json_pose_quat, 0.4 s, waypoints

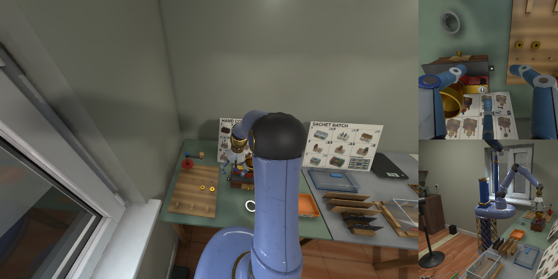R 482 23 163, -1 0 -100, 63 77 0, 87, tips 0 -52 146, 45 26 146, -45 25 146. Base. Head 0 42. Camera 24 151 783, 74 0 -67, 0 -100 0
{"arm": {"position": [0.482, 0.023, 0.163], "rotation": [0.003, -0.336, -0.942, 0.000], "gripper": 0.087, "thumb": [0.000, -0.052, 0.146], "index": [0.045, 0.026, 0.146], "middle": [-0.045, 0.025, 0.146]}, "base": [0.000, 0.000, 0.000], "head": [0.000, 0.731]}

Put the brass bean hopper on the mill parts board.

{"arm": {"position": [0.510, -0.061, 0.219], "rotation": [0.002, -0.519, -0.855, 0.001], "gripper": 0.088, "thumb": [0.000, -0.053, 0.146], "middle": [-0.045, 0.026, 0.146]}, "head": [-0.001, 0.730]}
